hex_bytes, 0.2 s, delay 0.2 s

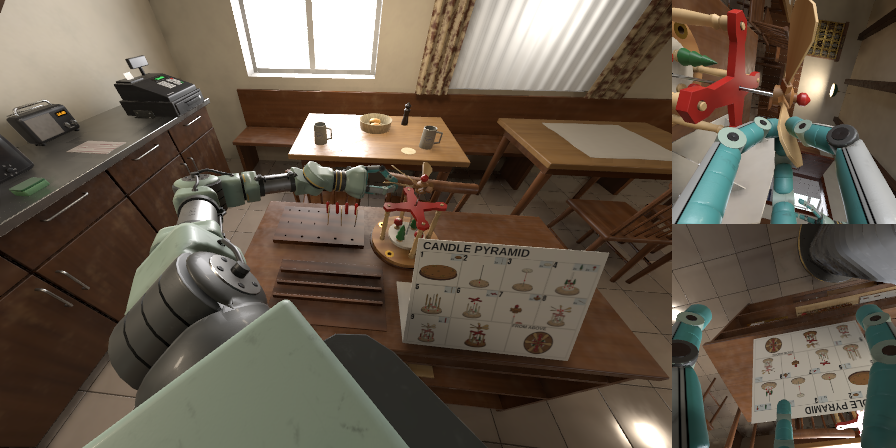R 417 276 19, 0 100 0, -67 0 74, 142, tips 0 -82 147, 71 41 147, -71 41 147. L 169 389 561, 98 16 10, 6 -77 63, 1, tips 0 10 146, 6 -5 146, -6 -5 145. Base. Head 48 44. Camera 668, 0 70 71, 100 0 0

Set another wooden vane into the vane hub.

800800800800800800000800800800800800800800800800800800800800800800DC18008167FE8137F58067EF7FE806800800800800800
